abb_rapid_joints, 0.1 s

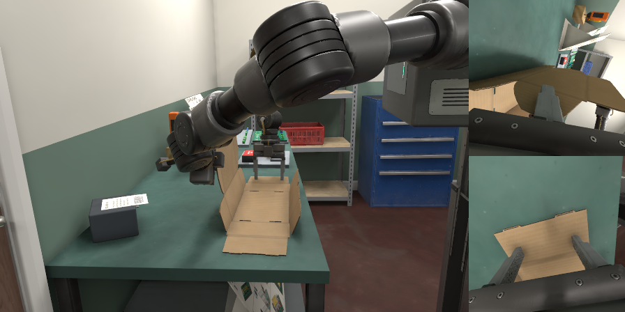R joints 89 33 -123 100 -48 -2 63, 493 -219 16, 0 18 -98, -100 -3 0, 85. L joints 85 47 -114 87 -7 37 -26, 582 171 164, 8 -90 -43, 3 -43 90, 0. Torso joints 813. Base. Camera 329 951 396, 24 -94 -24, -97 -23 -4
T_ROB_R: MoveAbsJ [88.8,32.7,-122.6,100.1,-48.1,-1.9,63.3], vmax, fine, tool0;
T_ROB_R: g_MoveTo 84.6;
T_ROB_L: MoveAbsJ [84.6,46.5,-114.0,87.5,-7.2,37.2,-25.9], vmax, fine, tool0;
T_ROB_L: g_MoveTo 0.0;
Set_torso [812.7];
Set_base [0.0,0.0,0.0];

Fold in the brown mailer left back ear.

T_ROB_R: MoveAbsJ [88.1,32.7,-122.8,99.6,-47.7,-2.4,63.1], vmax, fine, tool0;
T_ROB_R: g_MoveTo 84.7;
T_ROB_L: MoveAbsJ [84.9,45.9,-116.0,79.0,-9.1,43.5,-28.6], vmax, fine, tool0;
